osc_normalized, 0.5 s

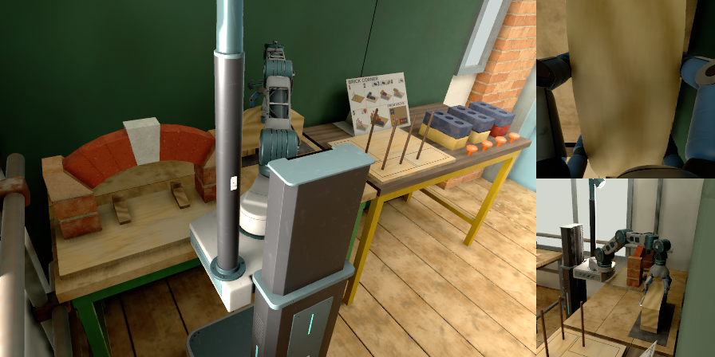R 622 -344 170, 0 0 -100, 70 -71 0, 125, tips 0 -72 158, 73 0 158, 0 72 158, -73 0 158. Base. Camera -624 424 783, 71 -45 -55, -50 -86 7

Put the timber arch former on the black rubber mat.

[-0.001, -0.003, -0.107, 0.000, 0.000, 0.000, -0.38, 0.000, 0.000, 0.000, 0.000, 0.000, 0.000, 0.000, 0.000, 0.000, 0.000, 0.000, 0.000, 0.000, 0.000, 0.000]
